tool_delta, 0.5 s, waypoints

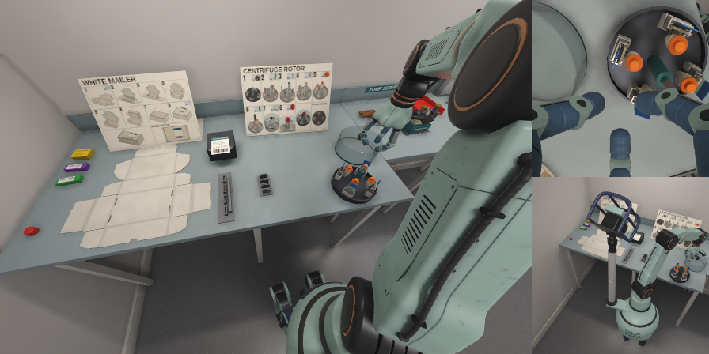R 371 415 457, 0 100 1, -74 1 -67, 30, tips 0 -23 146, 20 11 146, -20 12 146. Base. Head -17 53. Camera 1477, 0 80 60, 100 0 0

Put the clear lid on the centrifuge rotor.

R432371540500500492500t500500500i500500501m500500500 B500500500
